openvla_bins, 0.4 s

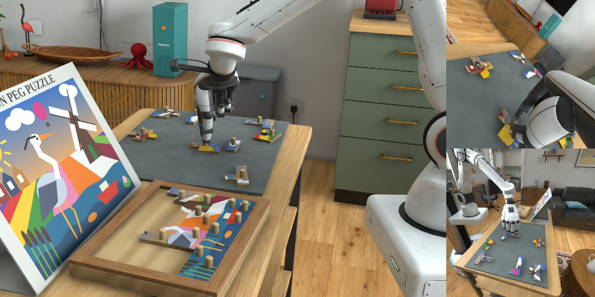R -45 -40 1436, -4 93 37, -17 -37 91, 3, tips 21 49 176, 22 84 179, 9 62 105, -14 57 94, -30 56 84. Base. Camera 1301, 3 -93 -37

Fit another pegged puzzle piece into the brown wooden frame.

128 135 130 128 128 128 5 128 128 128 128 128 128 128 128 128 128 128 128 128 128 128 128 128 128
